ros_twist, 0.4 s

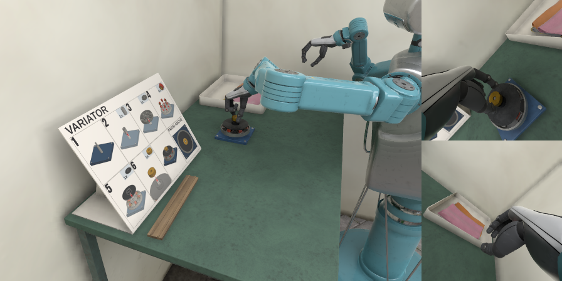R 533 -170 204, 34 5 -94, 93 15 35, 24, tips 15 27 124, 21 66 125, 4 66 125. L 589 270 78, 0 0 -100, -97 -23 -1, 7, tips -1 -31 125, 31 -60 126, 7 -45 69. Base. Camera -22 1084 565, 58 -64 -50, -74 -67 0

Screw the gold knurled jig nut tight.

right_twist: {linear: {x: 0.000, y: 0.000, z: 0.000}, angular: {x: 0.00, y: 0.00, z: 0.00}}
right_gripper: {position: 0.024}
right_thumb: {thumb_x: 0.000, thumb_y: 0.000, thumb_z: 0.000}
right_index: {index_x: 0.000, index_y: 0.000, index_z: 0.000}
right_middle: {middle_x: 0.000, middle_y: 0.000, middle_z: 0.000}
left_twist: {linear: {x: 0.000, y: 0.000, z: 0.000}, angular: {x: 0.00, y: 0.00, z: 0.00}}
left_gripper: {position: 0.018}
left_thumb: {thumb_x: 0.023, thumb_y: 0.025, thumb_z: -0.001}
left_index: {index_x: -0.022, index_y: -0.025, index_z: -0.001}
left_middle: {middle_x: 0.000, middle_y: 0.000, middle_z: 0.000}
cmd_vel: {linear: {x: 0.000, y: 0.000}, angular: {z: 0.000}}
